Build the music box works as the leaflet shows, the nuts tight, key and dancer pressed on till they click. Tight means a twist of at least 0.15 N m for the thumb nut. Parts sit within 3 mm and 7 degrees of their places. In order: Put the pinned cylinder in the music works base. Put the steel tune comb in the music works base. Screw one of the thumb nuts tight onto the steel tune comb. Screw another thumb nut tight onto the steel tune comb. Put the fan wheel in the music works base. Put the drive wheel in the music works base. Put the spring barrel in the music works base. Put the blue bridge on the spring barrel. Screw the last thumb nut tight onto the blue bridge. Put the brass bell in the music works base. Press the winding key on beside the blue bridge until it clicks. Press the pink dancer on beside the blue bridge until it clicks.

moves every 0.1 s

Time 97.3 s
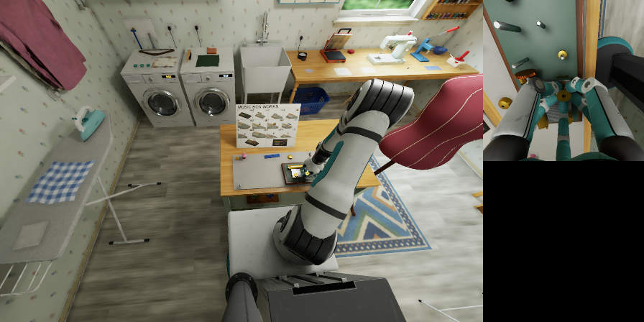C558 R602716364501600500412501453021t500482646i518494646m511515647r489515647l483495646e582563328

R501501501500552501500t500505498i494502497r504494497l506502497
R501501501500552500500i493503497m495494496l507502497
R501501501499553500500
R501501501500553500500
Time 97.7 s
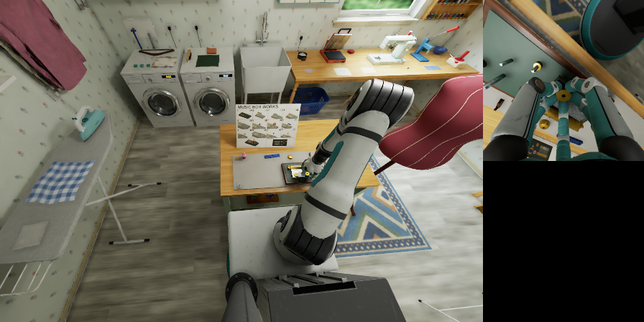C558 R602716364500600500404500529021t500482647i518494646m511515647r489515647l483494646e582563328

R501501501500553500500i494503497
R501501501500553500500
R501501501500553501500
R501501501500552501500
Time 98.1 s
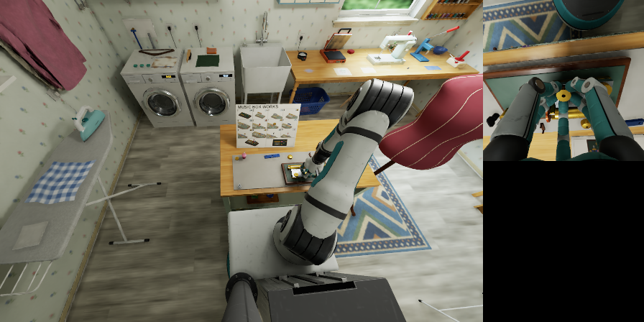C558 R602716364500600500454500589021t500482647i518494646m511515646r489515647l483494647e582563328

R501501501500552500500
R501501502500553500500
R501501502500553500500
R501501502500553500500
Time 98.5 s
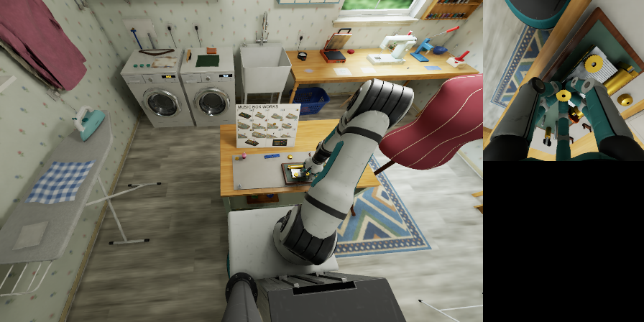C558 R602716364500600500531500595021t500482647i518494646m511515646r489515647l483494647e582563328

R501501502500552500500
R501501502500552500500
R501501502500553500500
R501501502500553500500
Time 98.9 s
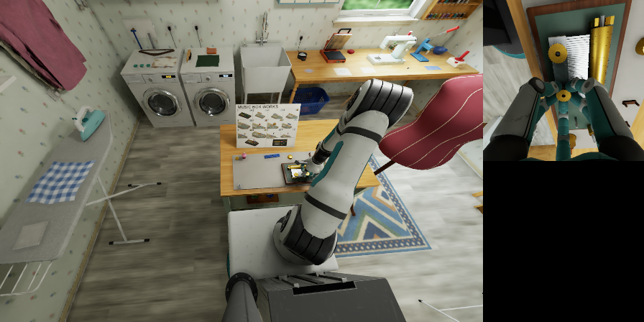C558 R602717364500600499589500546021t500482647i518494646m511515646r489515647l483494647e582563329

R501501502501553500500
R501501502501553500500
R501501502500553500500
R502501502500552500500
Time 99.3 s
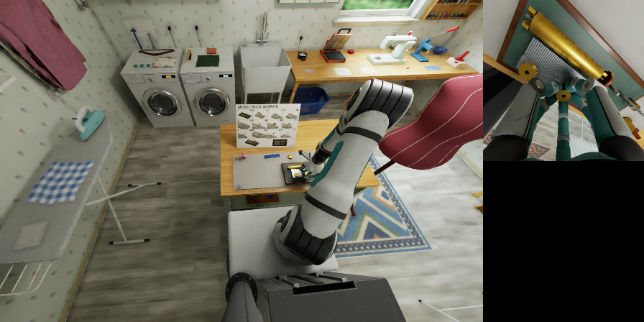C558 R602717364500600500595500468021t500482647i518494646m511515646r489515647l483494647e582563329

R502501502500552500500i494501497m496494497
R501501501500553500500
R502501501500553500500
R502501501501553500500m496495497l506501497
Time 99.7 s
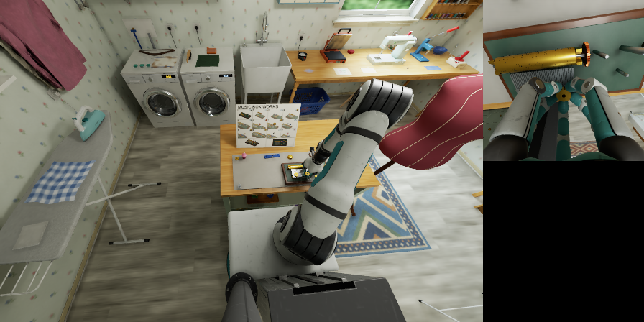C558 R602717364500600500545500410021t500482647i518494646m511515647r489515647l483495647e583563328

R501501502500553500500t500502499i497501499m498498499r502498499l503501499
R501501501500552500500t500499500i500501500m500501500r499500500l499500500
R502502501500539500500i501500500r499500500
R502502501500518500500t500499500m500501500r499500500
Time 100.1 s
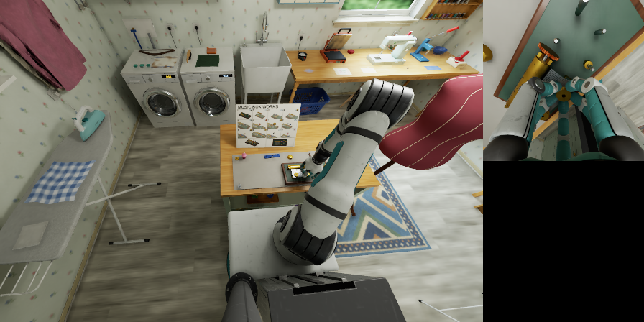C558 R602717364500600500475500403023t500481647i518494647m512516647r488516647l482495647e583563328

Rt500499500i501499500m501501500r499501500l499499500
Rt500498500i503499500m501502500l499499500
Rt500497500m502502500r499502500l498498500
R501501501500490500500t500498500i501500500
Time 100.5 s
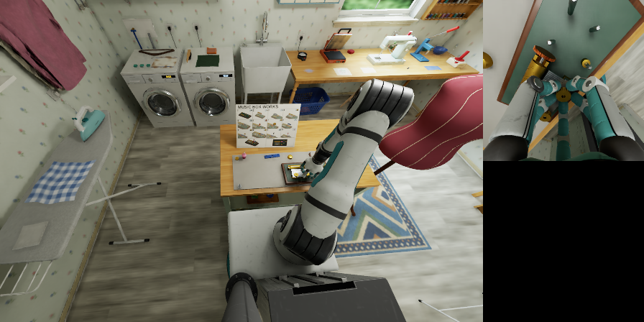C558 R602717364500600500471500404027t500479647i520493646m513517647r487517647l480494647e583563328

R501501501500469500500
R501502501499454500500r500501499
R501502501499448500500i501500500
R501501502500447500500i501500500
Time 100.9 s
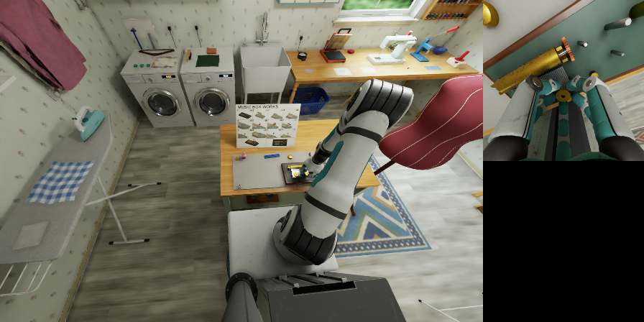C558 R602717364500600500530500405029t500478647i521493646m514518647r487518647l479493647e583563328

R501501501500448500500l499500500
R501502501500448500500m500500499
R501502501500447501500
R501501501499447501500
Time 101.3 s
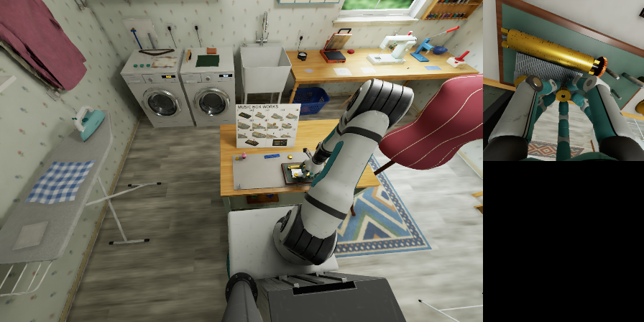C558 R602717364500600500589500455029t500478647i521493646m514518646r487518646l478493647e583563328

R501501501500448500500
R501502502500448500500
R501502501500447500500
R501502501500447500500
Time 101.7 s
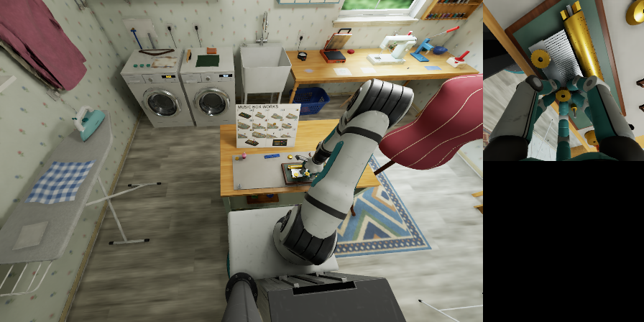C558 R602717364500600500595500531029t500478647i521493646m514518646r487518646l478493647e583563328

R501501501500448500500
R501501501499448500500
R502501501499447500500
R502502502500447500500
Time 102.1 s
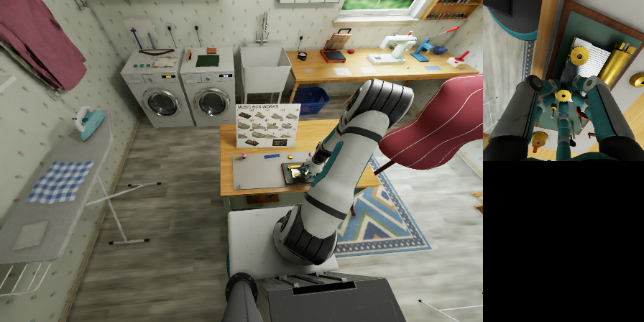C558 R602716364500600500545500589029t500478647i521493646m514518646r487518646l478493647e583563328

R501502502500447500500
R501502501500447500500
R501501501500448500500
R501501501500448500500
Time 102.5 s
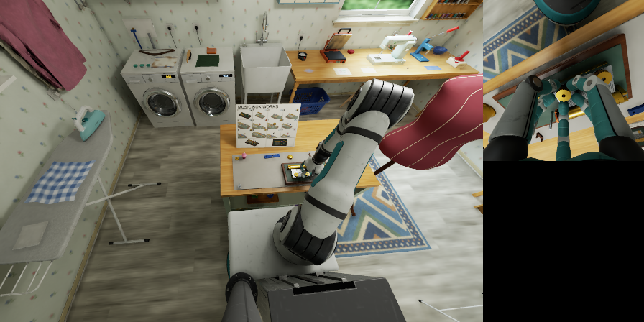C558 R602717364500600500468500595029t500478647i521493646m514518646r487518646l478493647e583563328

R501501501499447500500
R501502501499447500500
R501502502500448500500
R501502502500448500500
